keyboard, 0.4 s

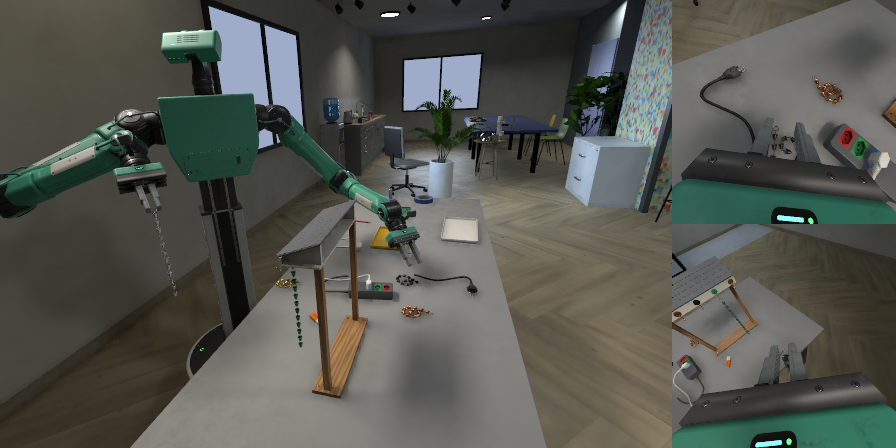R -464 235 810, 47 62 -63, -79 0 -61, 13. L 247 564 1090, 32 70 -64, -89 0 -45, 32. Base. Camera 1433, -2 35 94, 100 5 0

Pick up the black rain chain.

R> x6 L> d10 f37 s6
